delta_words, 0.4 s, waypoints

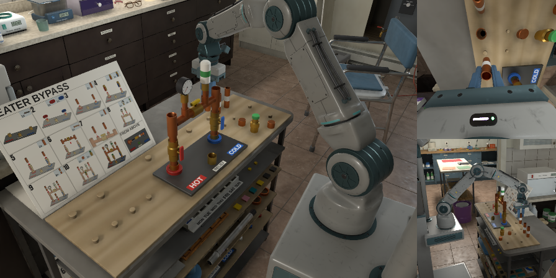R 9 573 1087, 0 100 1, 80 1 -60, 22. Base. Camera 696, 1 58 82, 100 -2 0

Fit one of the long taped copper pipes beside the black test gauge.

R left 24 up 133 near 70 tipaway 0 close 22 B500500500
